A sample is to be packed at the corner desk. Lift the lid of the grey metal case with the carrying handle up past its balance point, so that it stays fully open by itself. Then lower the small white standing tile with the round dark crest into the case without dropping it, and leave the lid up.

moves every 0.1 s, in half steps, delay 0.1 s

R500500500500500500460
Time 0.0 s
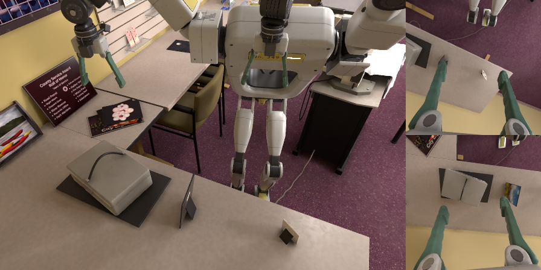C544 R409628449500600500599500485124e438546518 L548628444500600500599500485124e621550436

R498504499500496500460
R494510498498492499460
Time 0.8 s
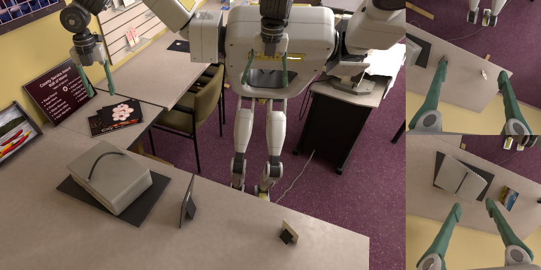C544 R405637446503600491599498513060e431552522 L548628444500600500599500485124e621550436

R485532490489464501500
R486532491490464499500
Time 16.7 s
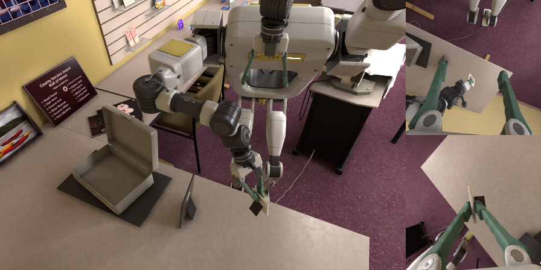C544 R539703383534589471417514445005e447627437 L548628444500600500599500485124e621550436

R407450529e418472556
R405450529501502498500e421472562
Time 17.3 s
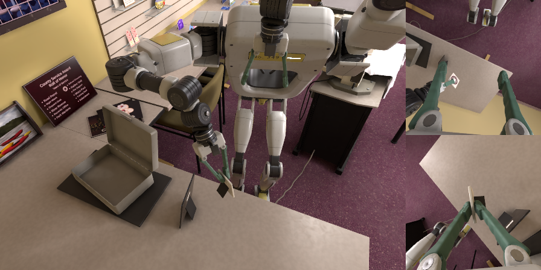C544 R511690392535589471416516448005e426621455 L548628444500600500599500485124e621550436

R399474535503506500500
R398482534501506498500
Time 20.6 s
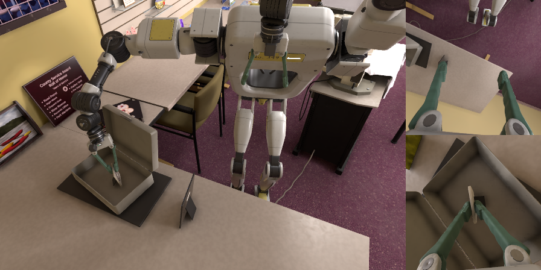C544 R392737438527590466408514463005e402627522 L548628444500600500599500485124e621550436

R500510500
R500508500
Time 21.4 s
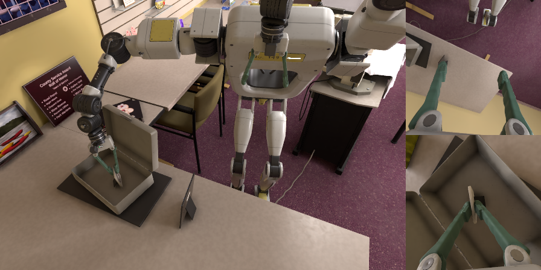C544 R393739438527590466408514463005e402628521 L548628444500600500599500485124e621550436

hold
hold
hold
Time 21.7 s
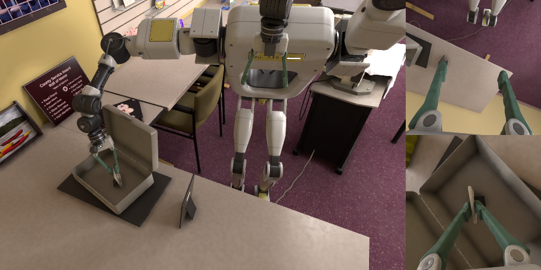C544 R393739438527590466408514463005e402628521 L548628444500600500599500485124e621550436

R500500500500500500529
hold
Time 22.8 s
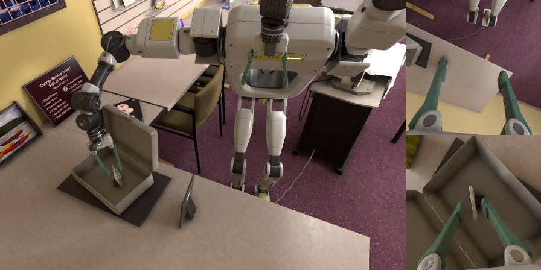C544 R391733440527590466408514463040e402626524 L548628444500600500599500485124e621550436

R486418520
R483408523
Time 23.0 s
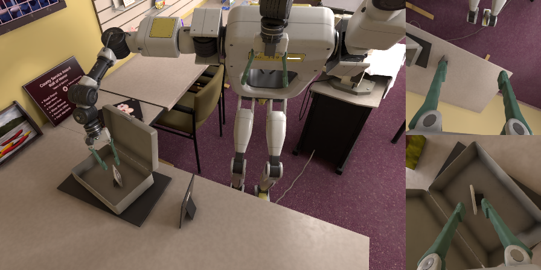C544 R390727441527590466408514463040e402625526 L548628444500600500599500485124e621550436

R482412521
R486424517
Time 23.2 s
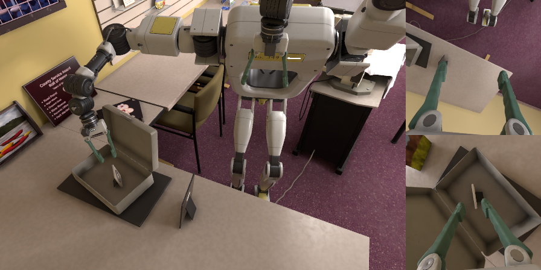C544 R388717444527590466408513463040e402622530 L548628444500600500599500485124e621550436

R490442512
R492460509
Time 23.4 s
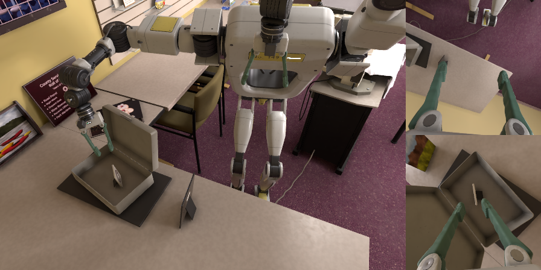C544 R387709445527590466408513463040e402621533 L548628444500600500599500485124e621550436

R495480506
hold
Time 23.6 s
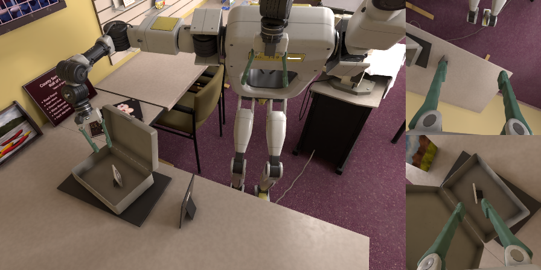C544 R386705446527590466408514463040e403620534 L548628444500600500599500485124e621550436

hold
hold
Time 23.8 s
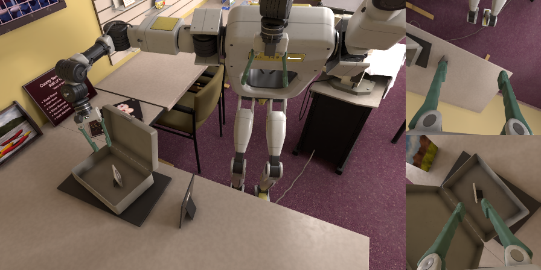C544 R386705446527590466408514463040e403620534 L548628444500600500599500485124e621550436

hold
hold
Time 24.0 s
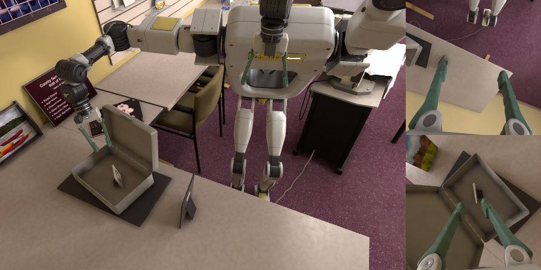C544 R386705446527590466408514463040e403620534 L548628444500600500599500485124e621550436

hold
hold
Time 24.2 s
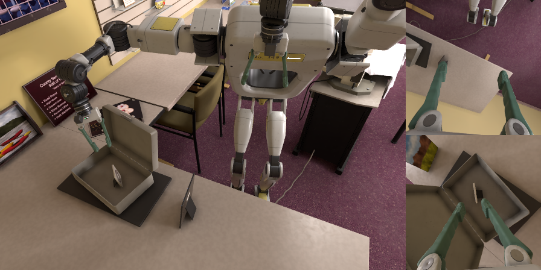C544 R386705446527590466408514463040e403620534 L548628444500600500599500485124e621550436

hold
hold
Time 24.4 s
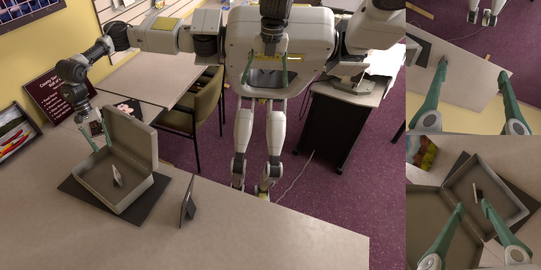C544 R386705446527590466408514463040e403620534 L548628444500600500599500485124e621550436

hold
hold
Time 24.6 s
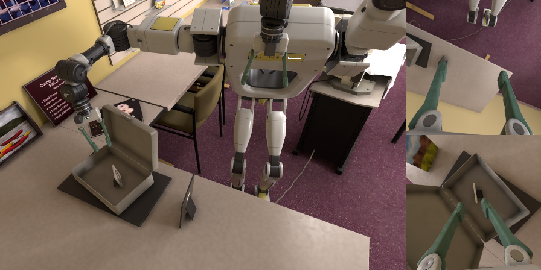C544 R386705446527590466408514463040e403620534 L548628444500600500599500485124e621550436

done
